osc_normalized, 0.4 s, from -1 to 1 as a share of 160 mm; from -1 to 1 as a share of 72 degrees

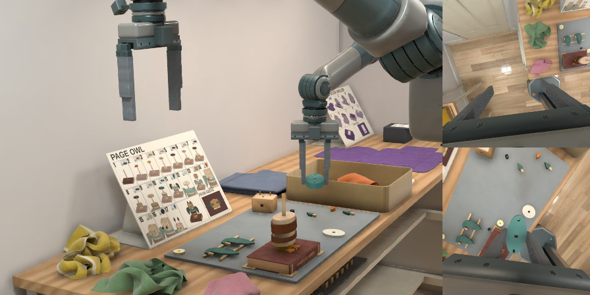R 503 -241 191, 0 0 -100, -91 -42 0, 51. L 519 429 483, 0 0 -100, 0 -100 0, 128. Base. Camera -331 1461 680, 55 -81 -20, -83 -55 -3

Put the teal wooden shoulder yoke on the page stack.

[0.017, 0.603, 0.214, 0.002, -0.004, -0.177, 0.36, 0.000, 0.005, -0.002, 0.000, 0.000, 0.000, -1.00, 0.000, 0.000, 0.000]
